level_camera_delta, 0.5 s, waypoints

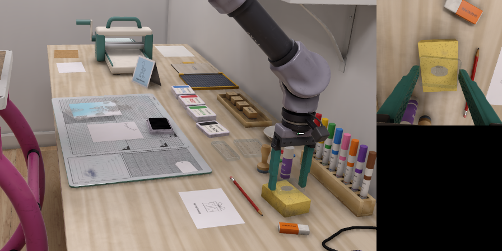R 250 513 949, 0 100 0, -96 0 -29, 63. Camera 1328, 2 38 92, 100 -6 0

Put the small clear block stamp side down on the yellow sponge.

R500509501500500500517
